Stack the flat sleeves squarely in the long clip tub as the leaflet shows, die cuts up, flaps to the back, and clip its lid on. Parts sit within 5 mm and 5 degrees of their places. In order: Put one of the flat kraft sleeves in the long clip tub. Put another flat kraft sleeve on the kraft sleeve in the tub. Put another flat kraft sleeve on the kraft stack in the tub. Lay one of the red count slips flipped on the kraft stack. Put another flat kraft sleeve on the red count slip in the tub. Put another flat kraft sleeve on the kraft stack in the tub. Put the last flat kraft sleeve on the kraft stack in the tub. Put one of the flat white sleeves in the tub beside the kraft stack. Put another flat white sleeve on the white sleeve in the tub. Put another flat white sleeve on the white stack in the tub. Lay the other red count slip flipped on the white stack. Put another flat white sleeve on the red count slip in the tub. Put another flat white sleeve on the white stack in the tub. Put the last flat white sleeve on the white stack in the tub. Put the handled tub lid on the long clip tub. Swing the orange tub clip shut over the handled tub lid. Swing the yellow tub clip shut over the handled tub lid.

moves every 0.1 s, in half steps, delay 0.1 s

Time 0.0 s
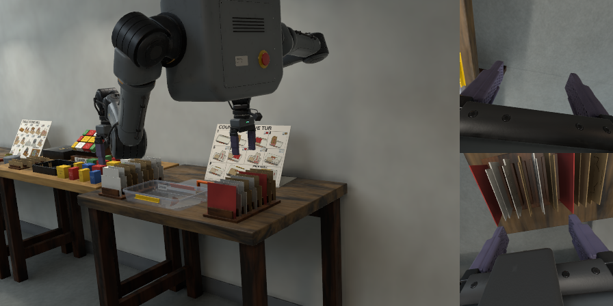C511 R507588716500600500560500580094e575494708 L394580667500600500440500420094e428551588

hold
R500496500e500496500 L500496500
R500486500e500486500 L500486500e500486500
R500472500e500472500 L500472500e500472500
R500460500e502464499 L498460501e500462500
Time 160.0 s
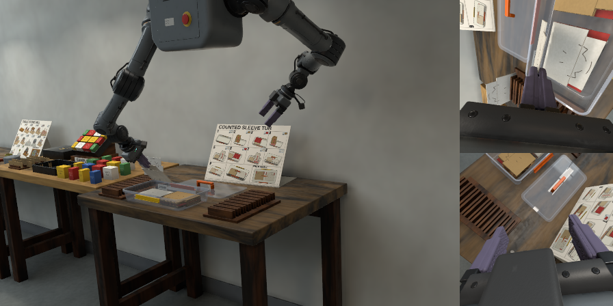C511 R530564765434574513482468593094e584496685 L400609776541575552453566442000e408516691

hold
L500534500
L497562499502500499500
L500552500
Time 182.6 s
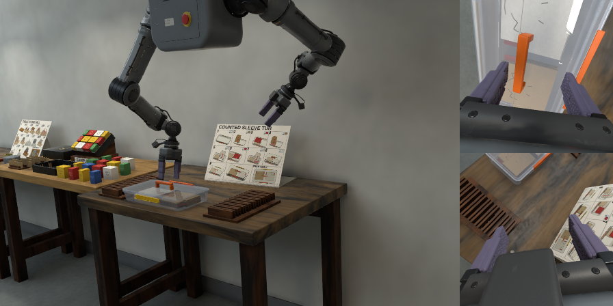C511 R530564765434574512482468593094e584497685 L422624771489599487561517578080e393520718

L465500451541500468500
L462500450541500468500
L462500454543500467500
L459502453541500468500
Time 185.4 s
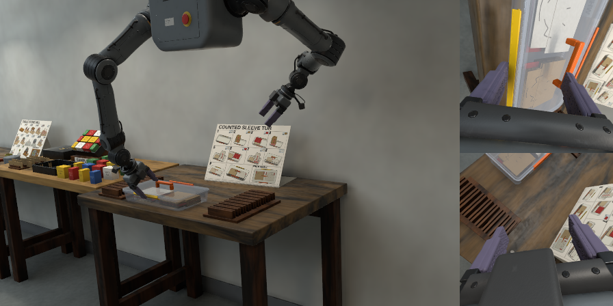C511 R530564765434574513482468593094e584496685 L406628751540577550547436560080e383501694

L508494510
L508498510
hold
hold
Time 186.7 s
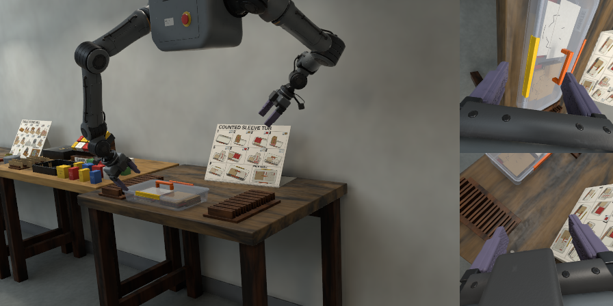C511 R529564765434574513482468593094e584496685 L389617744540577550547436560080e379490689

L498500501
hold
hold
hold
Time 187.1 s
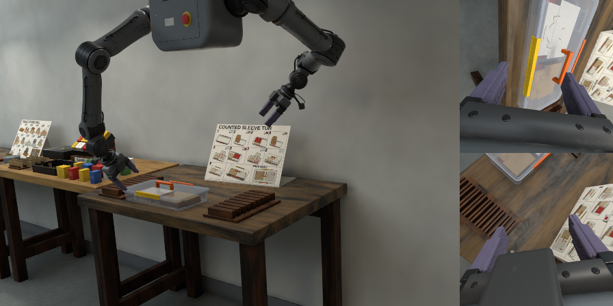C511 R530564765434574513482468593094e584496685 L388617744540577550547436560080e379490689

hold
hold
hold
hold
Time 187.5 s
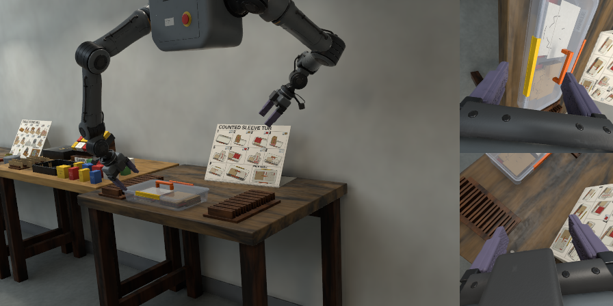C511 R530564765434574513482468593094e584496685 L388617744540577550547436560080e379490689

hold
hold
hold
hold
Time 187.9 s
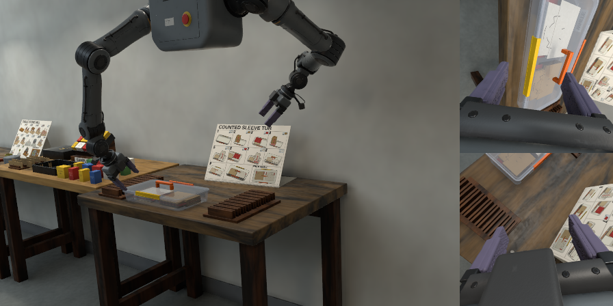C511 R530564765434574513482468593094e584496685 L388617744540577550547436560080e379490689

done
